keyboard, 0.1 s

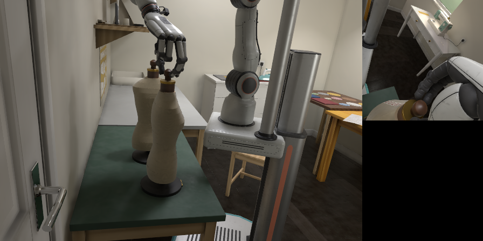R -34 138 957, 0 100 -1, 75 -1 -66, 38, tips 21 36 177, 34 96 178, 8 96 178, -14 57 94, -30 56 85. Base. Camera 608, 3 32 95, 100 -8 0

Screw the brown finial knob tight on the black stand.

> w1
